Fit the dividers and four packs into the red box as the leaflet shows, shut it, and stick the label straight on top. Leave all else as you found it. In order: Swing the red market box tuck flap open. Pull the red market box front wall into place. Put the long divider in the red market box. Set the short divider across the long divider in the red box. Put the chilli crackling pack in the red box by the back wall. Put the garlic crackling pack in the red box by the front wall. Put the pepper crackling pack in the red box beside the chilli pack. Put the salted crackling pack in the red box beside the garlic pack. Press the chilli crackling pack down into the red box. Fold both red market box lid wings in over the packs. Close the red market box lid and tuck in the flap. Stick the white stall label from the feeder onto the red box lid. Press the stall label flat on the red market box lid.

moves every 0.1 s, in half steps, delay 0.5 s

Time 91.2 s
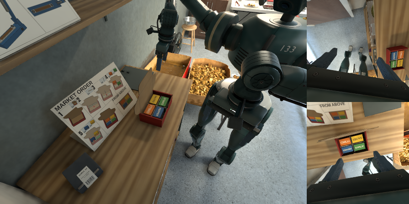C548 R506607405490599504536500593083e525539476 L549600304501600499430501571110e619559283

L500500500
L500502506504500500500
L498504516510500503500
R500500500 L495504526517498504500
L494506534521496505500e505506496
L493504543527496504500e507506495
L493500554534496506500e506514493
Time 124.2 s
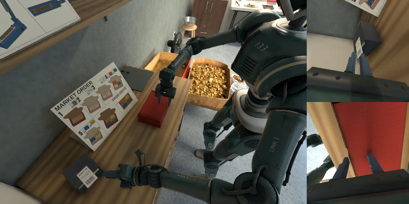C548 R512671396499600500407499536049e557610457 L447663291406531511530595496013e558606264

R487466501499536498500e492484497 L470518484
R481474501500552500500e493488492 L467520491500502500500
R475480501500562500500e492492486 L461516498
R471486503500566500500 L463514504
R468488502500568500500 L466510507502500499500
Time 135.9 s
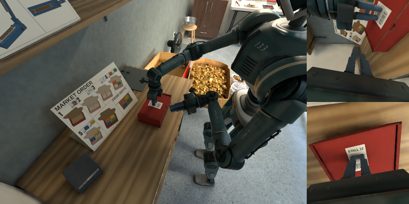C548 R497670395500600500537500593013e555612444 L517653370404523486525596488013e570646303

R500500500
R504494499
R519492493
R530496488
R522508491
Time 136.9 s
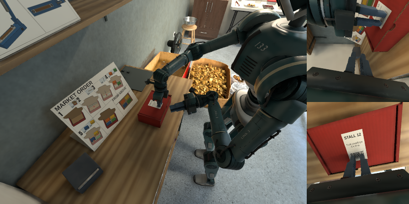C548 R505670392500600500537500593013e557614447 L518653370404523486525596488013e570646303

R501456502500500500540 L498500501500500500540
R505432507500500500540 L500500500500500500540
R511420513500500500533 L502500499500500500536
R515414518
R515414518e489462528
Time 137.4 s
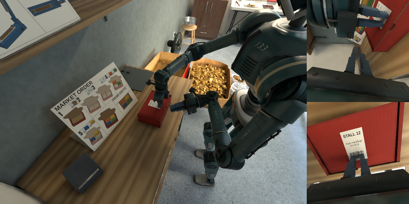C548 R506671392500600500537500593014e557615447 L518653370404523486525596488013e570646303

R512428515e488456524
R508446510e491460521
R505472507e494474511
hold
hold
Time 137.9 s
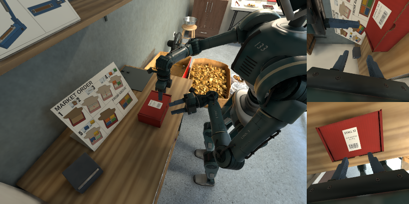C548 R508650395499600500537500593058e555609453 L518653370404523486525596488055e570646303

hold
hold
hold
hold
L500498500
hold
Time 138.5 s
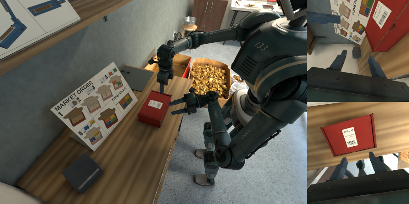C548 R510641397500600500537500593060e553601457 L518653370404523486525596488060e570646303

hold
hold
hold
hold
hold
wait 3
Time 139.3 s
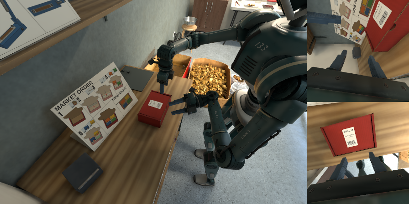C548 R510641397500600500537500593060e553601457 L518653370404523486525596488060e570646303

hold
hold
hold
hold
hold
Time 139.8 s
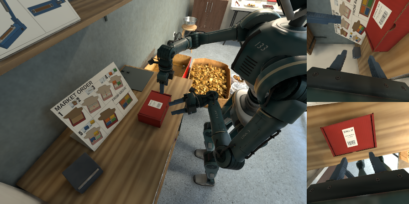C548 R510641397500600500537500593060e554601457 L518653370404523486525596488060e570646303

done
